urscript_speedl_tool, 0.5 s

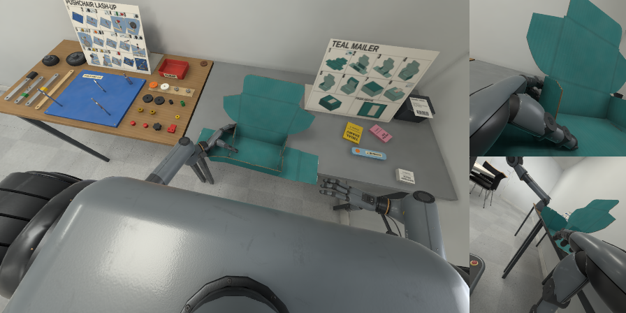R 417 679 109, -41 90 17, -78 -44 45, 96, tips 17 -37 106, 32 130 107, 6 131 108, -20 130 104. L 2 638 374, 90 43 1, -14 33 -93, 95, tips 35 3 125, 30 -117 117, 6 -101 125, -18 -106 121. Base. Head 12 66. Camera 1455, 0 91 41, 100 0 0

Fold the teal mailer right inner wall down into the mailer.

speedl(in_tool([-0.035, 0.010, 0.131, 0.04, -0.04, -0.08]), a=5) # right
rq_move(0) # right
set_thumb([0.000, 0.000, 0.000]) # right
set_index([0.000, 0.000, 0.000]) # right
set_middle([0.000, 0.000, 0.000]) # right
set_ring([0.000, 0.000, 0.000]) # right
speedl(in_tool([0.000, 0.000, 0.000, 0.00, 0.00, 0.00]), a=5) # left
rq_move(1) # left
set_thumb([0.000, 0.000, 0.000]) # left
set_index([0.000, 0.000, 0.000]) # left
set_middle([0.000, 0.000, 0.000]) # left
set_ring([0.000, 0.000, 0.000]) # left
set_base([0.000, 0.000, 0.000])
set_head([0.00, 0.00])
